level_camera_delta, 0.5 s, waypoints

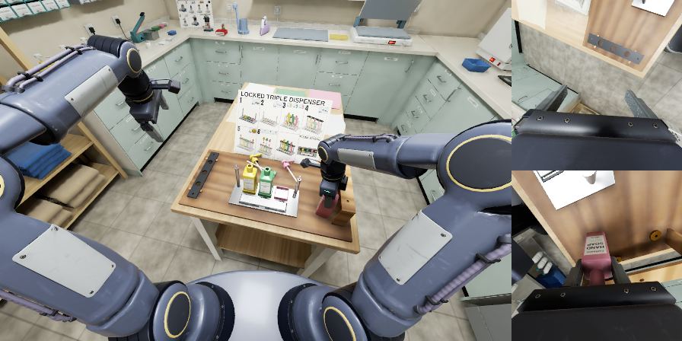R 262 561 341, 21 97 -11, 47 0 88, 48. L -295 344 489, -7 93 36, 2 36 -93, 110. Base. Camera 673, 0 77 64, 100 0 0

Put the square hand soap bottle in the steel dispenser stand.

R492475508500495500490 L500500500 B500500500
